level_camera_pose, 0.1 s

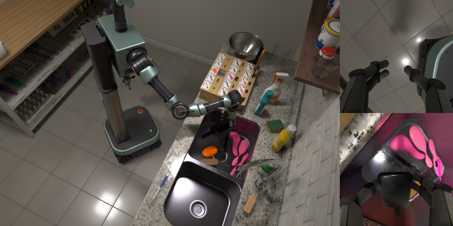R 408 1292 774, 1 99 -14, 41 -13 -90, 65, tips 0 -44 145, 12 39 146, -12 39 146. L -332 1807 1487, 0 99 15, 44 14 -89, 32, tips 0 25 145, 12 -24 147, -12 -23 146. Base. Camera 2193, 3 84 55, 100 -4 0
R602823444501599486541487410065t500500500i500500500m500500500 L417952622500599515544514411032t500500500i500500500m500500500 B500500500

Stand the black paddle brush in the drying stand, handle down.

R609807446514597482532478408050t500524496i500482497m500481497 L417952622501599515544513411032i500501500m500499500
